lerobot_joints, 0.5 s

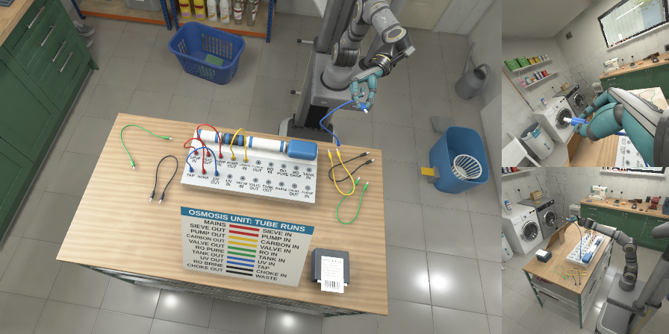R joints -4 6 3 69 -54 50 131, 601 -41 524, 93 10 -34, 11 -99 0, 3, tips 11 28 104, 13 49 106, 5 38 52. Torso joints 565. Base. Camera 1169 -281 1191, -45 -4 -89, -14 99 2
{"j1.pos": -3.9, "j2.pos": 6.3, "j3.pos": 3.3, "j4.pos": 68.5, "j5.pos": -53.6, "j6.pos": 50.0, "j7.pos": 131.0, "grip.pos": 3, "thumb_x.pos": 11.3, "thumb_y.pos": 28.4, "thumb_z.pos": 104.5, "index_x.pos": 13.1, "index_y.pos": 49.3, "index_z.pos": 106.1, "middle_x.pos": 5.2, "middle_y.pos": 37.8, "middle_z.pos": 52.4, "t1.pos": 564.9, "forward.pos": 0.0, "left.pos": 0.0, "turn_left.pos": 0.0}

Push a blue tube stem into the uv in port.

{"j1.pos": -4.0, "j2.pos": 6.3, "j3.pos": 3.4, "j4.pos": 68.5, "j5.pos": -53.8, "j6.pos": 50.2, "j7.pos": 131.1, "grip.pos": 0, "thumb_x.pos": 13.1, "thumb_y.pos": 40.4, "thumb_z.pos": 100.5, "index_x.pos": 15.1, "index_y.pos": 36.7, "index_z.pos": 101.8, "middle_x.pos": 5.2, "middle_y.pos": 37.9, "middle_z.pos": 52.4, "t1.pos": 564.9, "forward.pos": 51.7, "left.pos": -122.9, "turn_left.pos": -0.1}
